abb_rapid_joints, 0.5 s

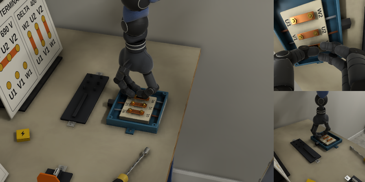R joints 109 38 -118 112 -73 8 155, 703 -213 831, -1 -5 -100, 99 13 -2, 0, tips 0 -11 159, 15 10 161, -15 7 159. Torso joints 592. Base. Camera -25 680 1718, 50 -62 -60, -77 -64 2
MoveAbsJ [109.1,37.5,-117.9,112.4,-72.8,7.5,154.8], vmax, fine, tool0;
g_MoveTo 0.0;
Set_thumb [0.0,-11.5,159.3];
Set_index [15.2,10.1,160.5];
Set_middle [-15.2,7.3,158.6];
Set_torso [591.5];
Set_base [0.0,0.0,0.0];

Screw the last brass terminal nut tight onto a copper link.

MoveAbsJ [109.9,38.0,-118.2,113.2,-71.8,6.7,139.3], vmax, fine, tool0;
g_MoveTo 3.2;
Set_thumb [0.0,-14.7,159.4];
Set_index [15.2,13.3,160.7];
Set_middle [-15.2,11.3,158.6];
Set_base [-0.1,0.2,0.0];
